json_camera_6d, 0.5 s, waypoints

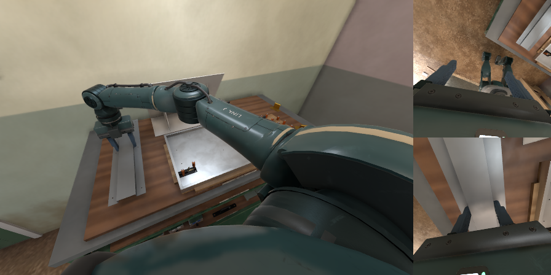R -326 32 556, -1 74 67, 92 -27 30, 51. L -384 87 73, 0 74 67, 78 -42 47, 110. Base. Head -39 42. Camera 485, 0 -74 -67
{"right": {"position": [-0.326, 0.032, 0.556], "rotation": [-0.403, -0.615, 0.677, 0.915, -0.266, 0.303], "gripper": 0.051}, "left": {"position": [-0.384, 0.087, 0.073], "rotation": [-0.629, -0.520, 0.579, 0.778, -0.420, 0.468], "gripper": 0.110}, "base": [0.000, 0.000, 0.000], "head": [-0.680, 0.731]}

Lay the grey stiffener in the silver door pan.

{"right": {"position": [-0.326, 0.032, 0.555], "rotation": [-0.403, -0.615, 0.678, 0.915, -0.266, 0.302], "gripper": 0.041}, "left": {"position": [-0.384, 0.087, 0.073], "rotation": [-0.629, -0.520, 0.578, 0.778, -0.420, 0.468], "gripper": 0.110}, "base": [-0.013, -0.032, 0.034], "head": [-0.678, 0.729]}
